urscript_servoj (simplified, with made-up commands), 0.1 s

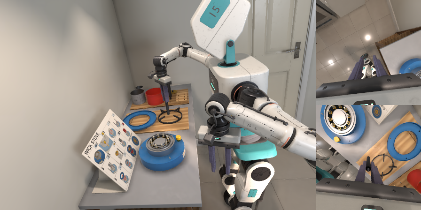R joints 112 54 -99 114 -75 93 -154, 408 -238 239, 1 0 -100, 53 -85 1, 17. L joints 103 108 -73 135 108 -113 -83, 220 420 257, 0 0 -100, 92 -39 0, 37. Torso joints 401. Base. Camera 335 972 829, 10 -89 -45, -98 -2 -18
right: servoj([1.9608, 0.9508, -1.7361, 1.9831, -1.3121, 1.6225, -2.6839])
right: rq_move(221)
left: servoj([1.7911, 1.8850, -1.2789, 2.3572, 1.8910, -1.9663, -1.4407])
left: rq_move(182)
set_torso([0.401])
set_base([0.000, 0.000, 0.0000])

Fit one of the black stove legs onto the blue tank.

right: servoj([1.9650, 0.7770, -1.7164, 1.9361, -1.2614, 1.5893, -2.6573])
right: rq_move(241)
left: servoj([1.7915, 1.8855, -1.2787, 2.3568, 1.8920, -1.9662, -1.4413])
set_base([0.000, 0.000, -0.0001])
